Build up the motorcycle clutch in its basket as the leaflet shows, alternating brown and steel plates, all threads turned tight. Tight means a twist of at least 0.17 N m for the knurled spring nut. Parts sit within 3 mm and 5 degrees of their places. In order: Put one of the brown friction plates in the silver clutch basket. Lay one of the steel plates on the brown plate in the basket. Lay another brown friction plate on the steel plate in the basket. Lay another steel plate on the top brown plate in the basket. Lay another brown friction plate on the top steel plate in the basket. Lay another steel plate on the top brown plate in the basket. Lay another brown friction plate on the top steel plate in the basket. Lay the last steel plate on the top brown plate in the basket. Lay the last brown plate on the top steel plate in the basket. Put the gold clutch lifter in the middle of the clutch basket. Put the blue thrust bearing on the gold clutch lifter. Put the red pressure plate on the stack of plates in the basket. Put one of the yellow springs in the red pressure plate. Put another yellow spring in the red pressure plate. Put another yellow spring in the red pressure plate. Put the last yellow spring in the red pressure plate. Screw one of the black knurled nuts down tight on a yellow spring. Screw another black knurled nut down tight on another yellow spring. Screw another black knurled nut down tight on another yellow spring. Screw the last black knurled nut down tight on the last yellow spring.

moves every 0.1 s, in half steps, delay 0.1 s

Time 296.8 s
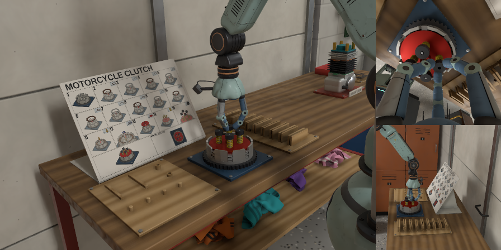C521 R526597493500600500558500581017t500485647i516509646m485508646e563470447

R501502502500614500500
R503502501500616500500
R503502501502616499500
R503502501502616499500
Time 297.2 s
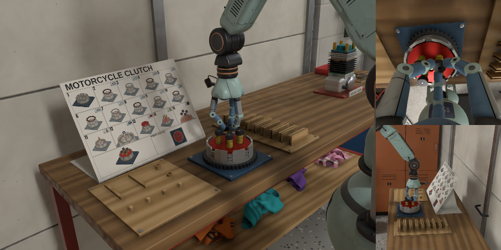C521 R525597493500600500600500510017t500485647i516509646m485508646e563470447

R504502500500608500500
R504502498500568500500
hold
hold
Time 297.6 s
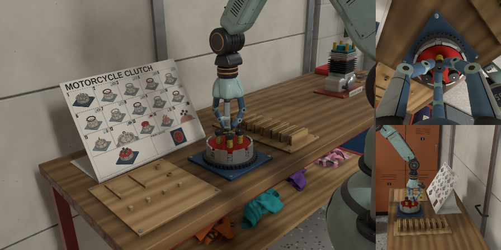C521 R525597494500600500577500437017t500485647i516509646m485508646e563470447

hold
R504500498500486500500t500506497i493497497m507497497
R504496498500464500500t500501500i499500500m501500500
R504494498499432498500t500498500i502501500m498502500
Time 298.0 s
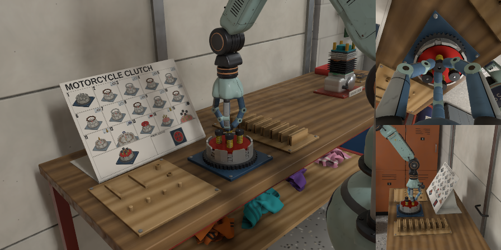C521 R525597494500600501577501437018t500485647i516509646m485508646e563470447

R502492499499400498500t500497500i504501500m498503500
R502494499500386500500
R500498500500380500500i502501500
R500500500500380500500t500498500i499500500
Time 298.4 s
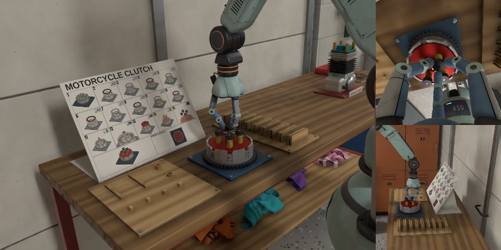C521 R526596494500600500600500498024t500481647i519510646m482509647e563470446

R500500500499382498500
R500500500499384498500
R500500500500382500500
R500500500500380500500
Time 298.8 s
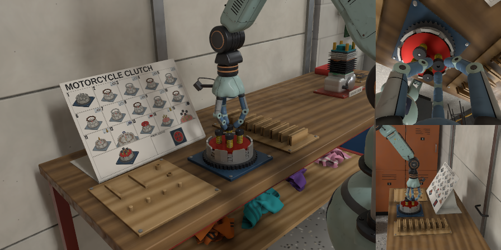C521 R526596494500600500564500577025t500479647i518510646m482510647e563470446

R500500500500384500500
R500500500499384498500
R500500500499382498500m500501500
R500500500500380500500
